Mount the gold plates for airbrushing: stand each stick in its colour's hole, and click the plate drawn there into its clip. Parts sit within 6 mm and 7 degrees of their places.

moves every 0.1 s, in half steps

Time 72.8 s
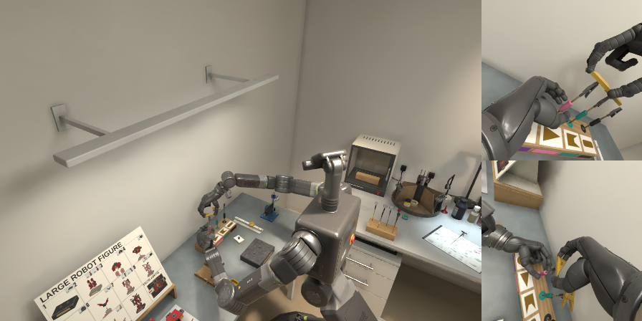C529 R459752560498600500403498477043t515518624i524575625m507575625r490540562l479539556e559718582 L457778558530516594595501469022t515472624i524435625m506434625r490460566l478461559e494755435

Rr500501498l501501498
hold
Rr500501499l500501498
R500498500 L501496496
R494504497r500501499 L497494481
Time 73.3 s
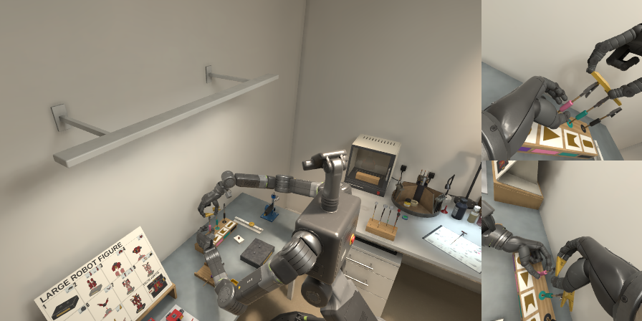C529 R459752560498600500403498477043t515517625i524575625m507575625r490541559l478541553e558718582 L457778558530516594595501469022t515472624i524435625m506434625r490460566l478461559e494755435

R488510496 L492492460498500500500t500498500i500501500m500502500
R498510498 L491488440492500503500t500497500i499500500m500501500
R512502500t500504500 L494484430483502508500t501495499i499502500m500502500r500500497l501499498
Rt500501500i500499500m500499500 L504482434472504512500t500501500i500499500m500499500r499500500l501500500
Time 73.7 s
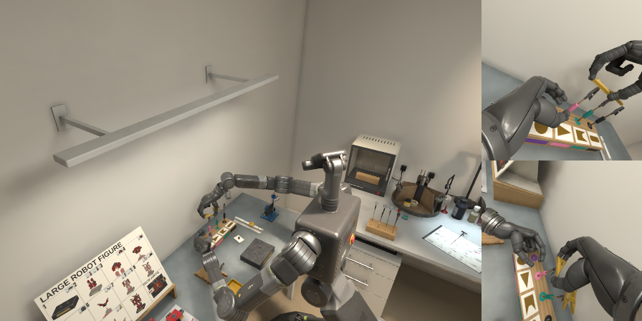C529 R459754560498600500403498477043t515517625i524575625m507575625r490542559l478541553e558718581 L455776546530524592595502469018t515468624i523436625m506436625r490460564l479461558e495755425

R510500501t500499500i500501500m500501500 L510482443465506515500t500497500i500501500m500502500r500500499l500500499
R504500503t500499500i500502500m500502500 L513484449463506517500t500501501m500501501r500500502l500500501
Rt500498500i500503500m500503500 L513484451463506519500t500498500m500501500r500500501
Rt500498500i500503500m500503500 L513488449461506519500t500501500
